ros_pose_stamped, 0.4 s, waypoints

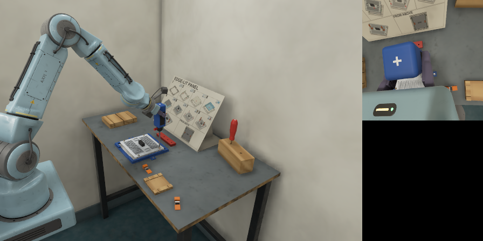R 641 92 1007, 76 5 -65, 5 -100 -1, 41. Base. Camera 71 -796 1481, 55 72 -43, 81 -59 4
pose: {position: {x: 0.6412, y: 0.0922, z: 1.0067}, orientation: {x: -0.907, y: -0.020, z: -0.421, w: 0.016}}
gripper: {position: 0.0413}
base: {forward: 0.0000, left: 0.0000, turn_left: 0.000}

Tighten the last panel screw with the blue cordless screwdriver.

pose: {position: {x: 0.6400, y: 0.0926, z: 0.9990}, orientation: {x: -0.907, y: -0.020, z: -0.421, w: 0.017}}
gripper: {position: 0.0320}
base: {forward: 0.0000, left: 0.0001, turn_left: 0.000}
